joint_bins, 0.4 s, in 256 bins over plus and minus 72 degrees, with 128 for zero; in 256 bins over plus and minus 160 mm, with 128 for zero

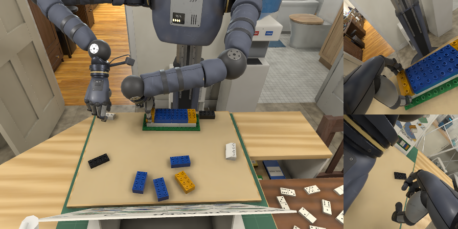R joints 98 57 -124 123 -142 50 -103, 489 -210 100, 0 -1 -100, 98 21 0, 18, tips 17 23 106, 17 70 107, 6 44 74, -10 41 66, -21 39 60. L joints 68 -3 -87 63 105 -96 -98, 396 -81 60, -5 10 -99, 98 21 -2, 57, tips 15 -10 124, 24 -82 125, 7 -82 125, -10 -43 56, -22 -41 51. Torso joints 792. Base. Camera 1032 123 618, -75 -14 -65, -20 98 2

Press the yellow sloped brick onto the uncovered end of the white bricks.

128 128 128 127 129 127 127 49 128 128 128 128 128 128 128 128 128 128 128 128 128 128 128 126 133 129 136 123 136 124 113 128 127 128 128 128 128 128 128 128 128 128 128 128 128 128 128 128 128 128
